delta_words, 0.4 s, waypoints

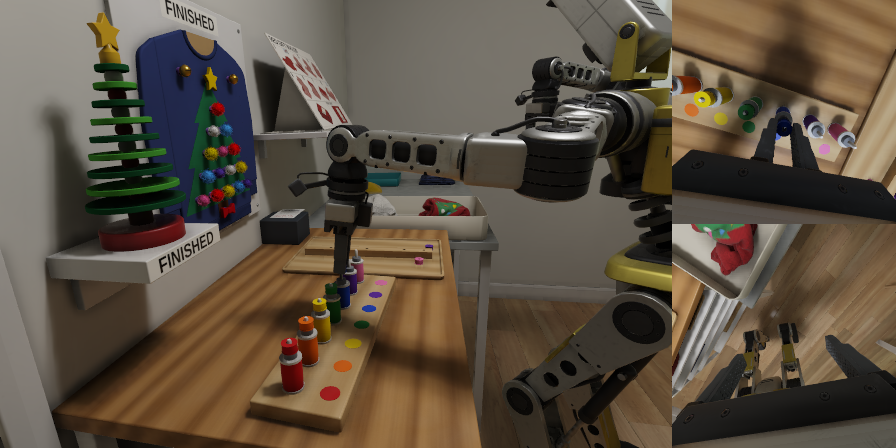R 595 111 1134, 0 100 0, 82 0 58, 110. L -3 250 631, -12 99 2, 20 0 98, 20. Base. Camera 356, -1 27 96, 100 5 0

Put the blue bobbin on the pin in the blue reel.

R right 0 L down 15 near 1 tipaway 0 close 10 B500500500
